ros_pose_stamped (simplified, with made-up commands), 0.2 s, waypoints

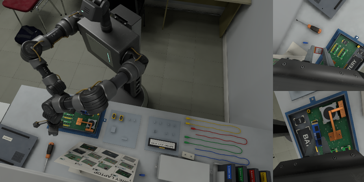R 463 76 69, -14 27 -95, 90 44 -1, 20. L 657 119 188, 35 -8 -93, -63 -76 -17, 28. Base. Camera 516 640 1239, -33 -29 -90, -66 75 0
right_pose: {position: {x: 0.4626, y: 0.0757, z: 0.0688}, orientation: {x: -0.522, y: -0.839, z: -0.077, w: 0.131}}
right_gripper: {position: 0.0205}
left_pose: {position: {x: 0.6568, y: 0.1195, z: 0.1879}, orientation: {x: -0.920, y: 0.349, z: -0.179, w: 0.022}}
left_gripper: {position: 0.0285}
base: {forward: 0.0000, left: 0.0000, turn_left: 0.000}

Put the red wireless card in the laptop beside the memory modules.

right_pose: {position: {x: 0.4567, y: 0.0871, z: 0.0431}, orientation: {x: -0.493, y: -0.855, z: -0.079, w: 0.139}}
right_gripper: {position: 0.0005}
left_pose: {position: {x: 0.6566, y: 0.1198, z: 0.1922}, orientation: {x: -0.870, y: 0.460, z: -0.174, w: 0.043}}
left_gripper: {position: 0.0005}
base: {forward: 0.0004, left: 0.0000, turn_left: -0.002}
